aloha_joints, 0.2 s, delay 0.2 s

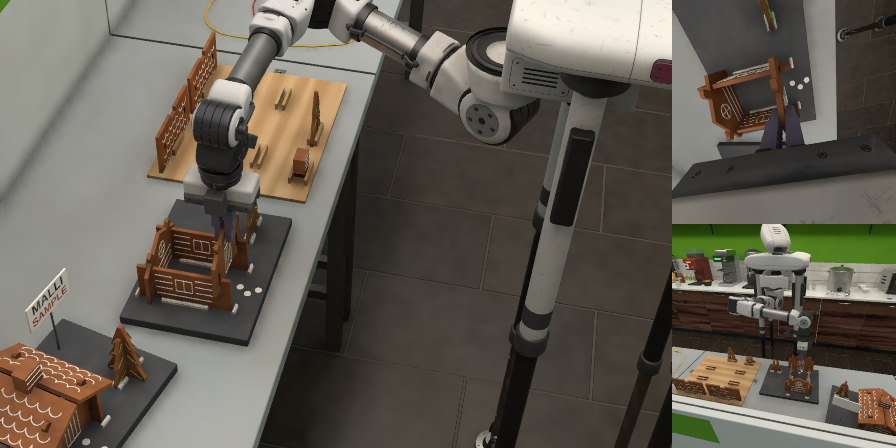R joints 23 104 -89 110 -77 86 -5, 636 249 140, 0 -1 -100, -100 -2 0, 6. Torso joints 673. Base. Camera 194 1469 1383, 15 -71 -69, -97 -23 3
[0.407, 1.809, -1.560, 1.913, -1.344, 1.508, -0.087, 0.06, 0.673, 0.000, 0.000, 0.000]

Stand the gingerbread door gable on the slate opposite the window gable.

[0.402, 1.772, -1.615, 1.925, -1.398, 1.466, -0.077, 0.05, 0.673, 0.000, 0.000, 0.000]
